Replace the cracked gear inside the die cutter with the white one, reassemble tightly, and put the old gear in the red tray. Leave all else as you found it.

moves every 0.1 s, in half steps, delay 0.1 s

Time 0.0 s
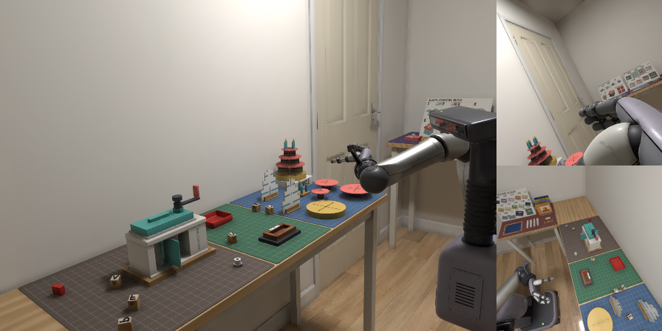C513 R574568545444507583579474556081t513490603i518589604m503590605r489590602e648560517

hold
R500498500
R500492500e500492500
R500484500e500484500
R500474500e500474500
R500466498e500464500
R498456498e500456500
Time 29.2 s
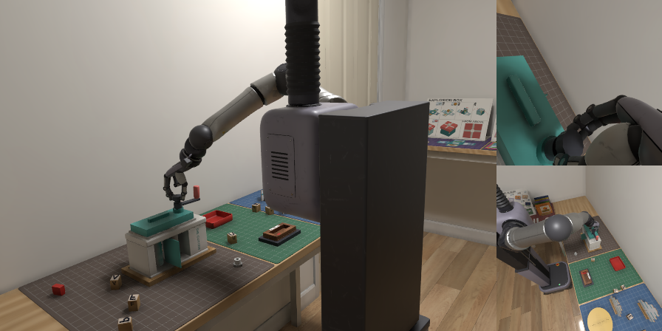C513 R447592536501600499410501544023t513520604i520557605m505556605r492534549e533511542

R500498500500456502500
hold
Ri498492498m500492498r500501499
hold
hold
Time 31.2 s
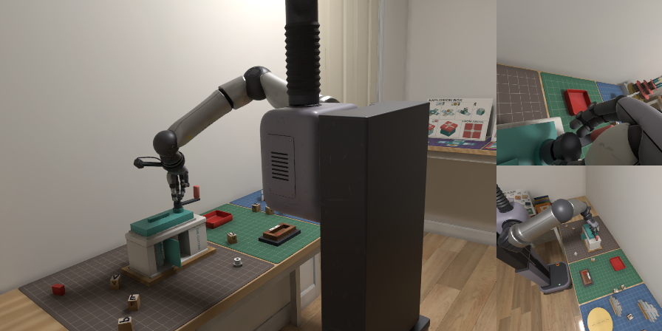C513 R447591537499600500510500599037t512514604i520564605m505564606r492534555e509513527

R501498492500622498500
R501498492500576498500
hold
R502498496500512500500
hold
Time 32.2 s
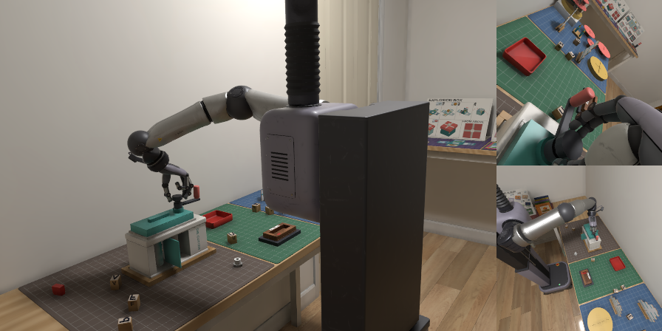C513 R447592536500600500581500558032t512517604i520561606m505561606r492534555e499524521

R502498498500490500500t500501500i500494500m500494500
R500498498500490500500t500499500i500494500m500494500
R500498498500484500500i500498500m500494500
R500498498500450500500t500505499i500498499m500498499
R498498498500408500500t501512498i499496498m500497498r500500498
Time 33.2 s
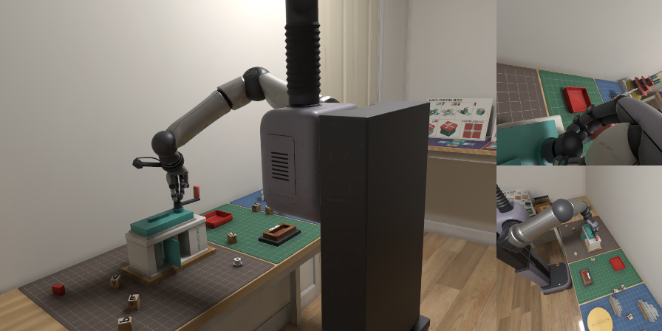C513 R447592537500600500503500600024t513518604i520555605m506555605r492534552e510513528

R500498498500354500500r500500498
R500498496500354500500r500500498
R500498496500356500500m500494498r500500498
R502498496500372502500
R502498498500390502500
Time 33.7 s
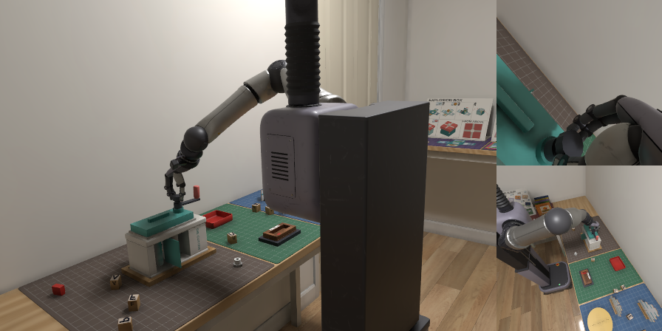C513 R447592537501600499418501558023t514519604i520556605m505555605r492534549e528509538

R502498498500404502500t499513497r500501499
R500498498500428502500
R500498500500456502500
R500498500500480502500t499512497i499491498m500492497r500501499
hold
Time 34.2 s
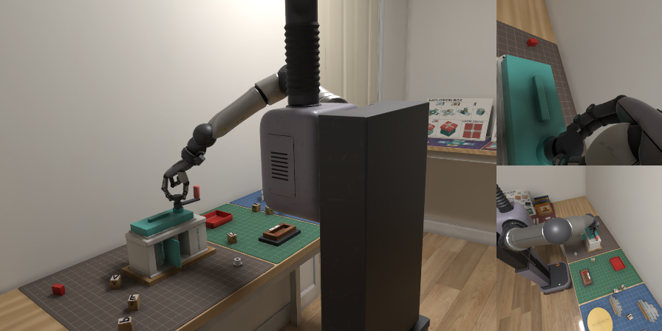C513 R447591536500600500400500507023t513520604i520556605m505556605r492535548e535512542

hold
hold
Ri499492498
R502498500500504500500t500506499i500496499m500497499
R502498500500510500500t500499500i500501500m500501500
R502498498500530500500t500498500i500502500m500502500
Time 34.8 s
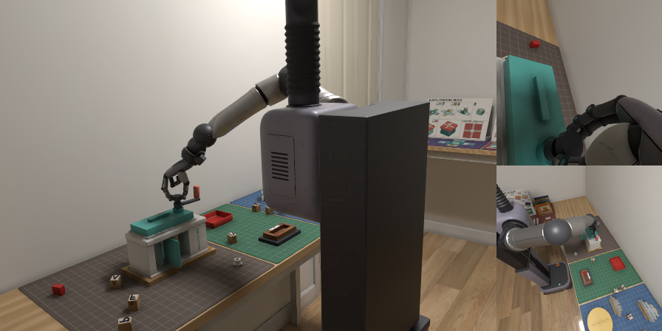C513 R447591536500600500400500506023t513520604i520556606m505556605r492536547e536512543

R502500498500554498500t500497500i499503500m500503500e478470479
R502500498500572500500t500496500i499503500m500503500
R500498498502592500500t500496500i500506500m500507500r500499502
R498498500502614502500i500506499r500499504
R498496498502634502500t500499500i500504500m500504500r500499504
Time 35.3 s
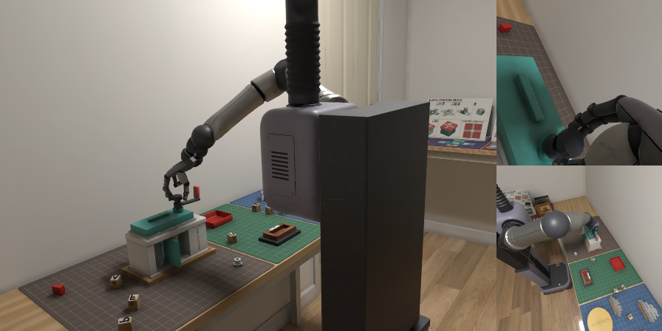C513 R448592537501600499408501539033t513515604i520561606m505561606r492536547e532508539

R498496498502644502500i500501500m500501500r500499505
R500496498502650500500i500499500r500499504
R500498496502650500500r500499504
R503498494502650500500
R503500492500650500500
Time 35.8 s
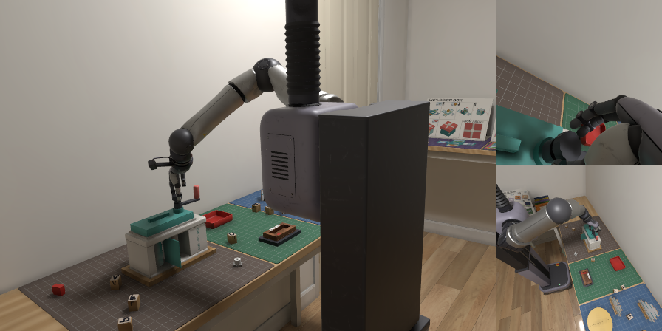C513 R447591537500600499477500597038t513514604i520564605m505565606r492534554e516508530

R503500492500650500500
R501500492500650500500
R501500492500626498500
R501498492500582498500
hold
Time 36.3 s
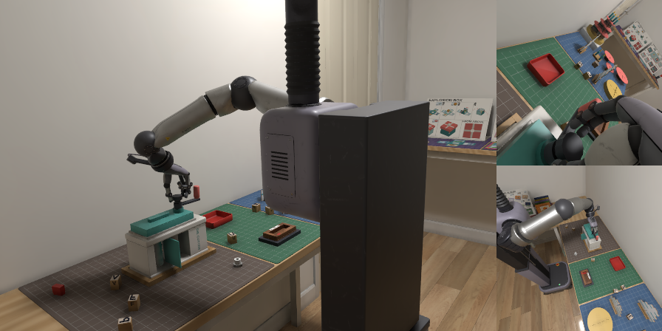C513 R447591537499600500570500571037t513514604i520564605m505565606r492533556e501519521

R502498496
hold
hold
hold
R500498498498496502500t500505500i500495500m500494500
R500498498498494502500
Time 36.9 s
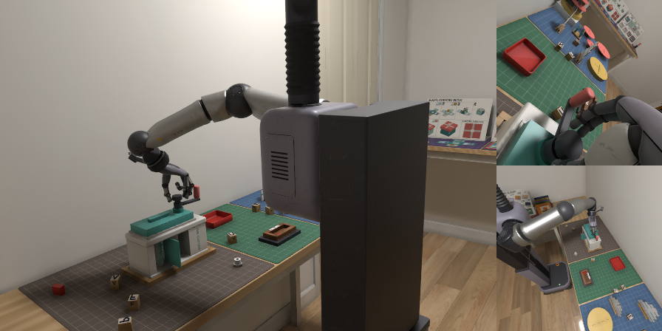C513 R447592536500600500581500558037t513514604i520564605m505565606r492533556e499523519

R500498500500492502500i500495500m500494499
R500498498500492500500t500504500i500495500m500494499
R500498498500490500500t500499500i500495500m500494500
R502498498500484500500i500495500
R500498500500448500500t500503500i500499500m500500499
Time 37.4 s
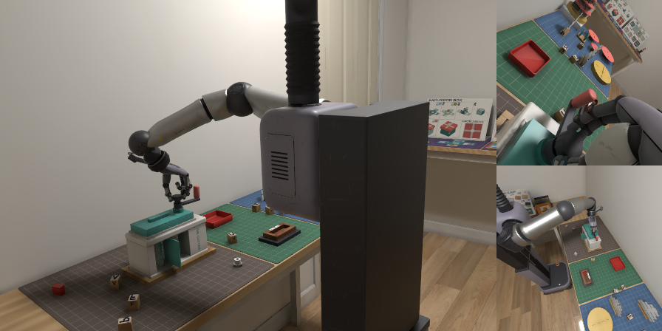C513 R447591536500600500578501563026t513518605i520557606m505556606r492533556e499522520

R500498500500410500500t500510498i500498499m500498498r500501499
R498498500500376500500t501516497i499496499m500496498r500500497
R500498500500362500500t501516496i499494498m500495498
R500498500500356500500i499493498m500493498r500500498
R500498500500354500500r500500498
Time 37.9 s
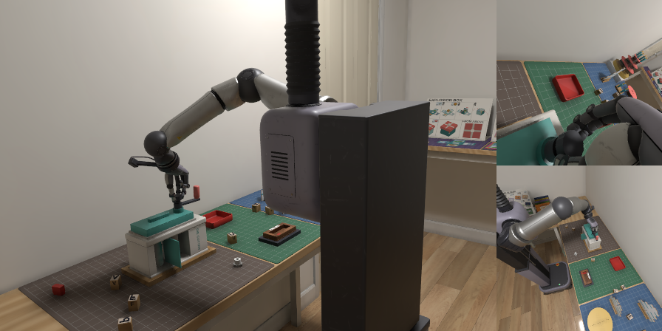C513 R447591537500600499523501597024t513520604i520556605m505556605r492534553e507513525

R500498500500354500500r500500498
R500498498500354500500r500500498
R500498498500354500500
R500498498500356500500r500500498
R500498498500370502500
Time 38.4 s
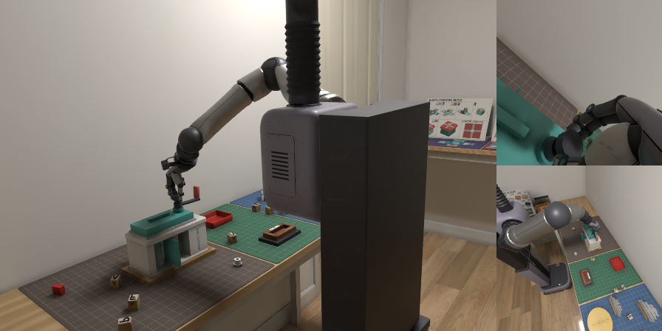C513 R447591537501600499432501573023t513520604i520556605m505555605r492534550e523507535

R502498498500388502500
R500498498500404502500r500501498
R500498500500428502500
R500498500500456504500
hold
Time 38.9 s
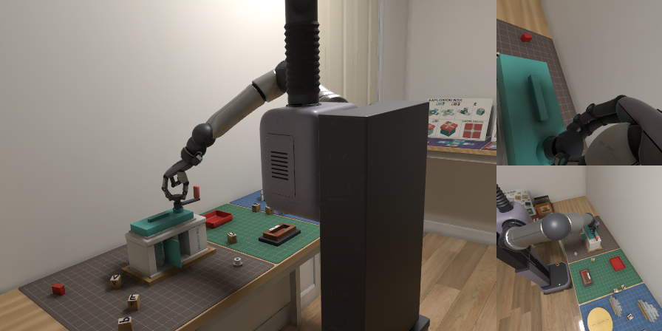C513 R447591536501600500401501512023t514521604i520557605m505556605r492535548e534509541

Rt499514496i499492498r499501499
R500498498500498500500
hold
hold
Rt499513497r500501500
R500498498500502500500t500506499i499496499m500497499
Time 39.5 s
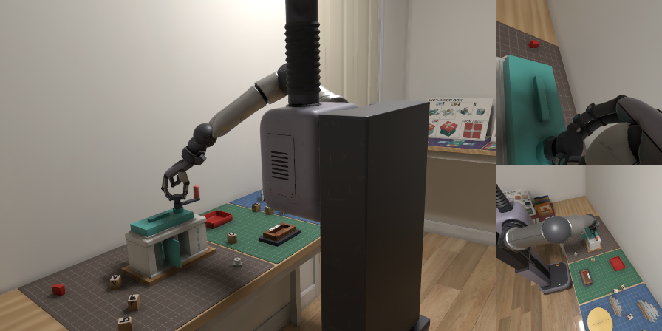C513 R447591537500600500400500506023t513521604i520557605m505556605r491536547e535511542

R500498498500510498500t500499500i500501500m500501500r500499500
R500498498500530498500t500499500i500502500m500502500r500499500e482474480
R502498498500552498500t500498500i500503500m500503500e475468475
R500498498502570500500t500497500i500504500m500504500
R500498498502588500500t500495500i500505500m500506500r500499502
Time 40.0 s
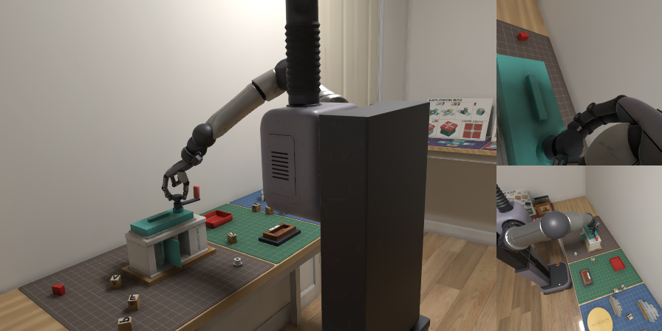C513 R447591537501600499403501523028t513518604i520559605m505559605r491535547e533508540

R498498500502612502500t500497500r500499504
R498498500502630502500r500500506
R498498498502644502500r500500506
R500496498502648502500t499499500r501499505
R502498496502650500500
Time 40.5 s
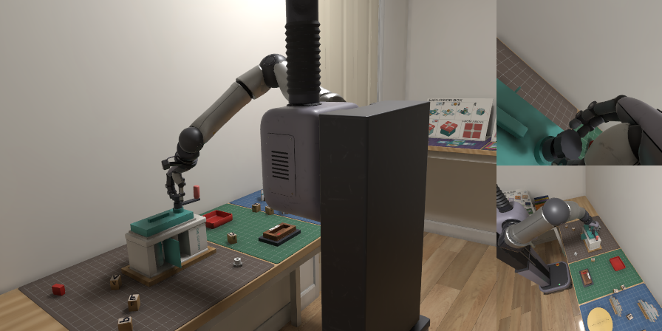C513 R447591537501600499448501585036t513515604i520564605m505564605r491535553e522505533

R503498494502650500500
R503500492500650500500
R501500492500650500500
R501500492498650500500
R503500492498630498500
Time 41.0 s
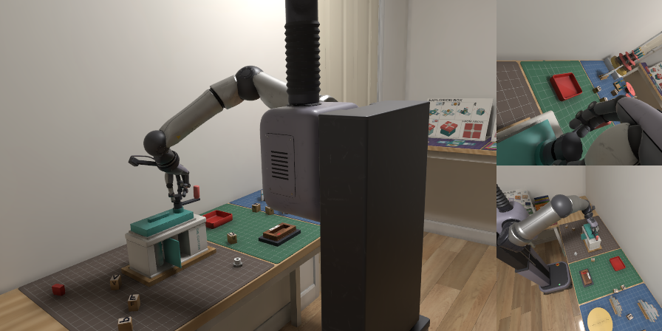C513 R447591537499600500545501589037t512514604i520564605m505564605r492533555e506512523

R503498492500586498500
R503498494500544498500
hold
hold
hold
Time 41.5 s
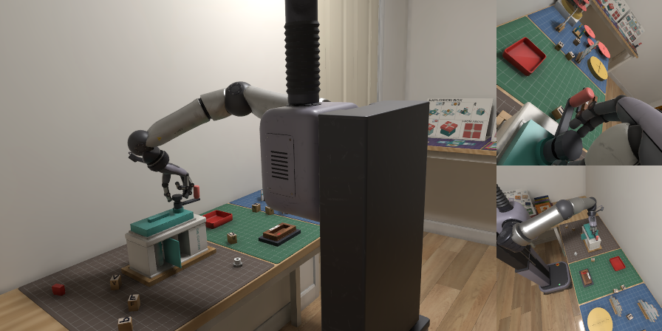C513 R448591536500600500582500558037t512514604i520564605m505564605r492533555e499521519

hold
R500500498500496500500t500505500i500495500m500495500
R500500498502494500500
R500498498502492500500t500505500i500495500m500495500
R500498498502490500500t500504500i500495500m500495500
R500498498500490500500t500499500i500495500m500495500
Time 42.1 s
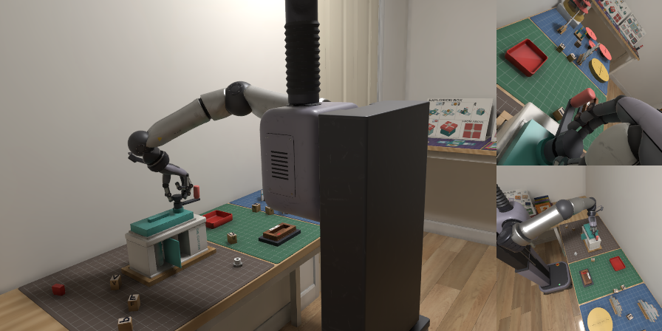C513 R447591536500600500580500560028t512518605i520559605m505559605r492533555e499521519

R502498498500484500500i500495500m500495500
R500498500500450500500t500501500i499499500m500499500
R500498500500410500500t501508499i499498499m500499499
R500498500500376500500t501515497i499496498m500497498r500500498
R500498498500360500500t501517496i499493498m500494498
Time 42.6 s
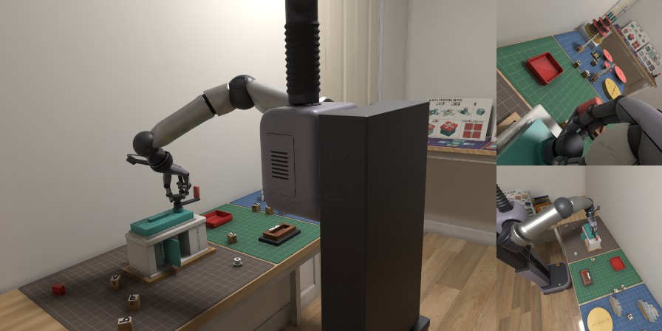C513 R447591537500600500558500581025t513518605i520556605m505556605r492533555e501517520

R500498500500354500500t501515496m500494498r500500497
R500498500500354500500t501515496m500494498
R500498498500354500500r500500498
R500498498500354500500r500500498
R500498498500352500500t500515496r500500498
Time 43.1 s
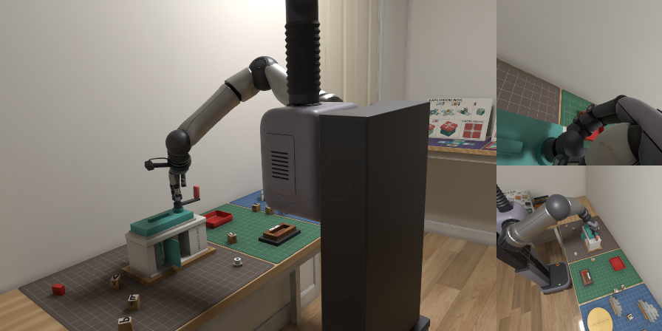C513 R447591537500600500465500594023t513519604i520555605m505555605r492533552e515506529

R500498498500356500500
R502498498500372500500r500500498
R502498498500392500500
R500498498500410502500
R500496500500426502500t499513497i499492498m500493498r500501499e533534530
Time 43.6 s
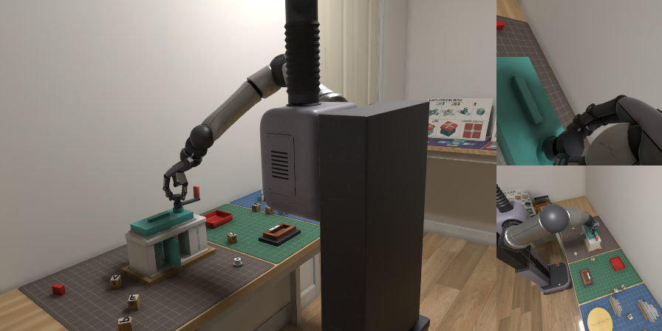C513 R447591536501600500405501532023t513521604i520557605m505557605r492533549e530505537

R500496500500452504500
hold
Rr499501499
R500498500
hold
